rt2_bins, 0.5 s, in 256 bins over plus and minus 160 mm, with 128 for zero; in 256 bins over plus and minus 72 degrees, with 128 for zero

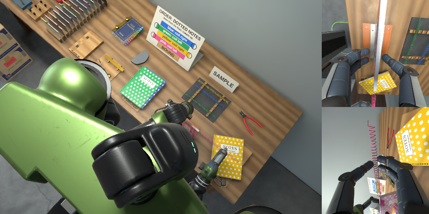R 369 -111 170, 97 2 -25, -24 -3 -97, 8, tips 0 -12 145, 12 13 146, -12 13 146. L 373 126 148, 0 2 -100, 100 -5 0, 28, tips 0 24 146, 12 -21 146, -12 -22 146. Base. Camera 31 -53 1336, 26 23 -94, 65 -76 -1

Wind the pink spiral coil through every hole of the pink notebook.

0 128 128 128 128 128 128 255 128 128 128 128 128 128 128 128 128 130 45 139 124 130 132 198 128 128 128 128 128 128 128 128 128 128 128 128
